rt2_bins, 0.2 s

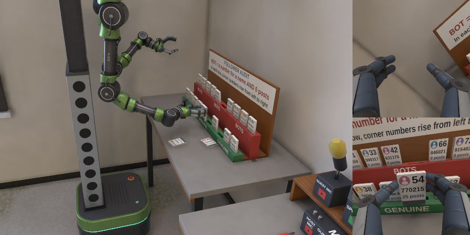R 544 -223 124, 100 3 -4, 3 -100 -2, 53, tips 0 -34 145, 12 36 147, -12 36 147. L 548 360 376, 99 -9 6, -2 -67 -74, 65, tips 0 42 145, 12 -41 147, -12 -41 147. Base. Camera -63 -1709 824, 26 87 -43, 96 -28 1

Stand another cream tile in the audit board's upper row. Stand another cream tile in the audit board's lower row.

0 140 125 123 127 127 128 179 128 128 128 128 128 128 128 128 128 128 128 128 128 128 128 121 128 128 128 128 128 128 128 128 128 128 128 128
